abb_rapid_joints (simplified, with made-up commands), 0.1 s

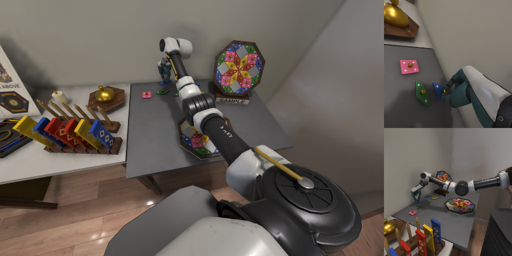R joints 72 12 45 24 -75 -29, 746 -304 840, 3 1 -100, 93 35 3, 2, tips 15 33 124, 17 55 126, 6 44 65, -10 41 57, -21 40 52. Torso joints 218. Base. Camera 134 -47 1300, 44 -37 -82, -54 -84 9
MoveAbsJ [72.3,11.7,45.3,24.0,-74.6,-28.9], v10, fine, tool0;
g_MoveTo 1.7;
Set_thumb [14.6,32.9,124.5];
Set_index [16.7,55.3,126.1];
Set_middle [6.1,44.0,65.3];
Set_ring [-9.5,40.9,57.3];
Set_little [-21.3,40.4,52.3];
Set_torso [217.9];
Set_base [0.0,0.0,0.0];

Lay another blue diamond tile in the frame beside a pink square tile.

MoveAbsJ [68.8,15.0,55.8,30.4,-83.6,-32.7], v500, fine, tool0;
g_MoveTo 0.0;
Set_thumb [15.9,42.2,122.1];
Set_index [18.0,45.5,122.9];
Set_middle [6.1,45.0,63.3];
Set_ring [-10.5,41.9,56.3];
Set_little [-21.2,41.0,50.9];
Set_base [-0.1,0.2,0.0];
